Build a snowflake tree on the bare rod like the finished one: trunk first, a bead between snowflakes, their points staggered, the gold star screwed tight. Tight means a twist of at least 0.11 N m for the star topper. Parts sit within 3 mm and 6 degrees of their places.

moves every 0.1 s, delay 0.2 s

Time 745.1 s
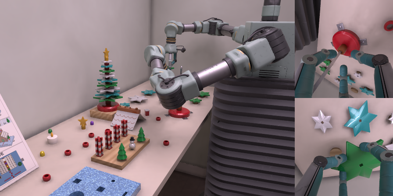C518 R539571630497600497414496449047t500499642i541521646m459521646e609509647 L534590525539588526425547452036t500526647i522487647m478487647e526560443

R503458454499474500500i483496497 L488500425491500514500
R503460453498474500500 L490505425490500515500
R503461452498474501500 L490507426490500516500
R503463451498475501500 L491511426490500515500
R503466449498475501500 L492515428491500513500
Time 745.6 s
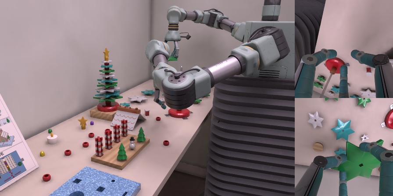C518 R541551609499600494442495419047t500499643i541521646m459521646e604498642 L527590491519597513418523447036t500526646i522487647m477487647e533550414

R503469447498476501500m517496497 L494521435493500510500
R503474445498477501500 L495525447494500508500
R504480444498479501500 L497524466496500505500
R504488443498481501500 L499520483
R504499442498483501500 L500511494
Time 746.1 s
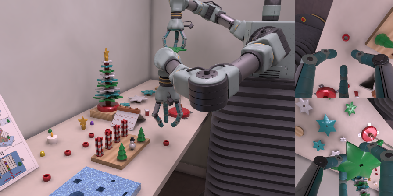C518 R542537584500600492478492403047t500499643i541521646m459521646e594489633 L524600460501600501416502446036t500526646i522487647m477487647e548545393

R504509443498485501500t500501500m517497497 L501504499500500501500
R504520448498487501500
R504526455498489501500
R504525468498493501500
R503519480
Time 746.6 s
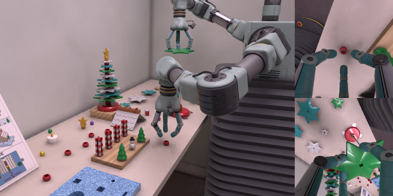C518 R544540558501599490504490401047t500499643i541521646m459521646e579490622 L523604457500600500416500446036t500526646i522487647m477487647e550546392

R502510491
hold
hold
hold
Ri483497497
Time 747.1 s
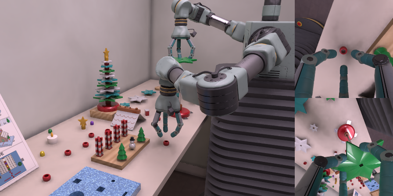C518 R544547550501599489508489401047t500499643i541521646m459521646e575494620 L524604458499600500416500446036t500526646i522487647m477487647e550546392

hold
R502499503 L501499501
L501499502
hold
Ri482496497 L501498501
R501499501t500501500
hold
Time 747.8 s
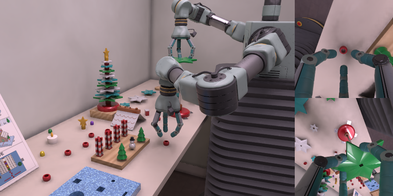C518 R545547551501599489508489401047t500499643i541521646m459521646e576494620 L523604458500600500416500446036t500526646i522487647m477487647e550546392

hold
R502503501499500500500 L502501500
R502508501498500500500 L502504499
R501511501498499499500i482497497 L503510499
R501511501497499499500 L502514499499500499500
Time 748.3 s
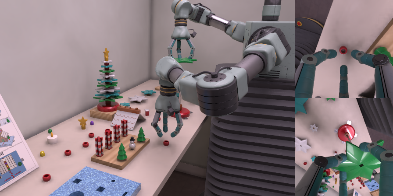C518 R545549551501599488508488401047t500499644i541521646m459521646e576495621 L524605458499600500416500446036t500526646i522487647m477487647e550547392

R501510500 L502516499
R502509500m518497497 L501514500
R502508500 L502511500
R501509501 L501508501
R501510501
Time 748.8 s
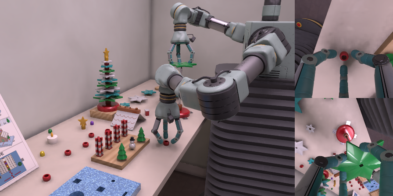C518 R545554551502599485509485401047t500499643i541521646m459521646e575499622 L524612457501600500416500446036t500526646i522487647m477487647e551550392

R501510501
R502507501
hold
Rt500500499
Rm518498497
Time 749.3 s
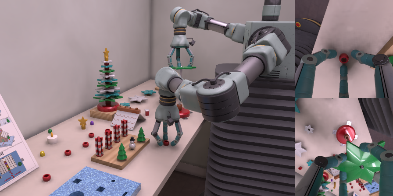C518 R544558551502599485509485402047t500498644i541522646m458521646e574502623 L524613457500600500416500446036t500526646i522487647m477487647e551550393

hold
Ri483495497
R501496501
R501492500t500505498i485493498m515494498
R502487500
R502483500t500504498
R502482501i484495497m516494497
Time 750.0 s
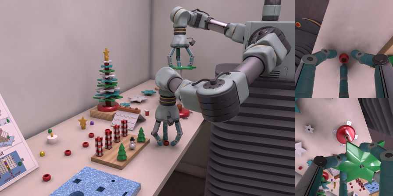C518 R544557551502599485509485401046t500499643i541521646m458521646e575501622 L524613457500600500416500446036t500526646i522487647m477487647e551550393

R501485501
R501490501
hold
Ri483495497
hold
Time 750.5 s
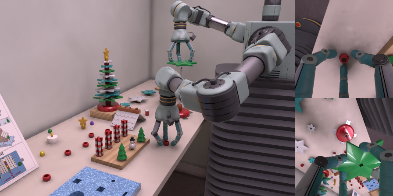C518 R544551551502599485509485401046t500500642i541521647m458521646e576497622 L524613457500600500416500446036t500526646i522487647m477487647e551550393

hold
R502502500499501500500m516495498
R502505500498501500500t500502499
R502507501i483495497
R501507501m517496497
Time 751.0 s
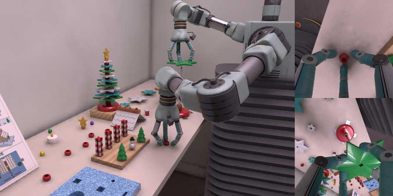C518 R545551551502599485508485402046t500500642i541521647m458521646e575499622 L524613457500600500416500446036t500526646i522487647m477487647e551550393

R501508501i483496497
R501509500
R501510500e499505501
R502510501e500503501
R502506501e500503501
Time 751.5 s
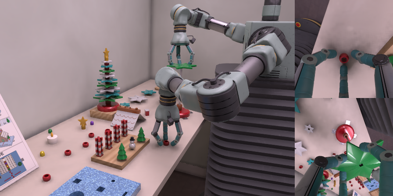C518 R544556551502599484508484402046t500500643i541521647m458521646e575501623 L524613457500600500416500446036t500526646i522487647m477487647e551550393

R502502501
hold
hold
R501507501 Lt500496500i496502500m504502500
R501516501m518497497 Li495503500m505503500
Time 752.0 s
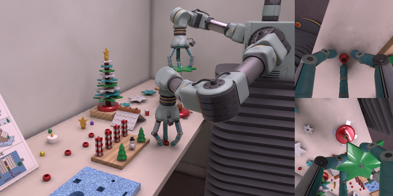C518 R545558551502599484508484402046t500500643i541522647m458521646e575502623 L524613457500600500416500446036t500526646i522487647m477487647e551550393

R502530501499500500500 Lt500496500
R502539501 Lt500496500i495503500m505503500
R502546501 Lt500496500i495503500m505503500
R502547501 Lt500496500i495503500m505503500
R502548501t500501499 Lt500496501i495503500m505503500
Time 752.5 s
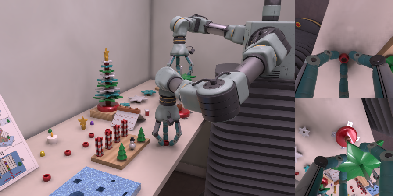C518 R544573551502599483508483402046t500500642i541522647m458522646e574512624 L524613457500600500416500446022t500520646i516491647m484490647e551550393

R502548500 Lt500499500i497501499m503502499
R502547500 Lt500496498i493504496m507504496
R501544501 Lt500493496i489506494m511506494
R501534501 Lt500491495i488506493m512507493
R502523501t500501500 Lt500492496m511506494
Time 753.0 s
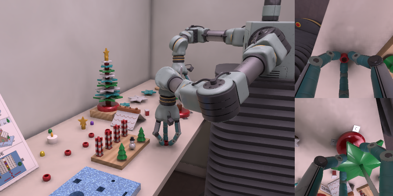C518 R545596551503599483507483402046t500500642i541522647m458522646e572527624 L524613457500600500416500446018t500518647i514493647m486492647e551550393

R502510501i482496497
hold
Rm518497497 Li489505495
R501499500
Rm518498497
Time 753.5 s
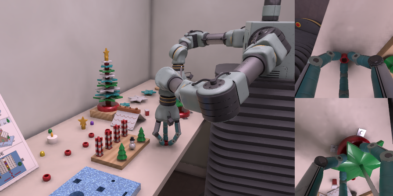C518 R545602551502599483508483402047t500500643i540522647m458521646e572531624 L524613457500600500416500446017t500518646i514493646m486492647e551550393

Ri487496498m513496498 L501497500
R501498501t500501500i495499500m505499500 L502488501
R501496501t500499500i501501500m499500500 L502475503
R501493502t500498500i502501500m498502500 L505458513500499501500
R501490502t500496500i502502500m497502500 L508446526500497500500
